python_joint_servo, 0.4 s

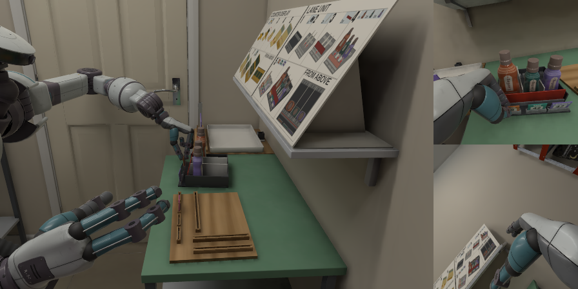R joints 39 19 55 132 -98 52 -132, 544 -509 291, 71 68 17, 60 -71 36, 119, tips 21 -14 152, 30 130 154, 6 130 155. L joints 130 73 -100 127 57 -48 78, 695 224 51, 7 -39 -92, -100 -6 -5, 0, tips 21 -44 153, 25 -63 154, 9 -55 78. Torso joints 272. Camera 602 -948 548, 18 92 -36, 98 -18 2
right.servo_j([0.684, 0.324, 0.969, 2.306, -1.709, 0.915, -2.310])
right.gripper.move(0.119)
right.move_thumb(0.021, -0.014, 0.152)
right.move_index(0.030, 0.130, 0.154)
right.move_middle(0.006, 0.130, 0.155)
left.servo_j([2.276, 1.269, -1.741, 2.212, 1.004, -0.832, 1.361])
left.gripper.move(0.000)
left.move_thumb(0.021, -0.044, 0.153)
left.move_index(0.025, -0.063, 0.154)
left.move_middle(0.009, -0.055, 0.078)
torso.move(0.272)

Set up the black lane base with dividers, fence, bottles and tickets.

right.servo_j([0.686, 0.326, 0.968, 2.307, -1.711, 0.915, -2.306])
left.servo_j([2.325, 1.271, -1.779, 2.217, 1.019, -0.831, 1.363])
left.gripper.move(0.005)
left.move_thumb(0.021, -0.038, 0.152)
left.move_index(0.023, -0.075, 0.155)
left.move_middle(0.009, -0.054, 0.085)
torso.move(0.271)
